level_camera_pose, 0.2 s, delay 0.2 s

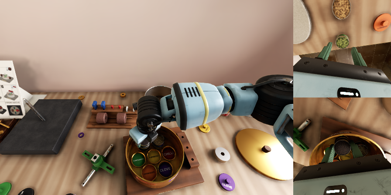R -12 483 249, -10 99 10, 75 1 66, 48. L -789 480 48, 0 100 0, 93 0 -38, 62. Base. Head 0 44. Camera 555, 0 69 72, 100 0 0
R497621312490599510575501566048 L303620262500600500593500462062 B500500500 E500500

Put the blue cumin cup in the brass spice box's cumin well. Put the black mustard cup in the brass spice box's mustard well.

R497625312490599510576501566038
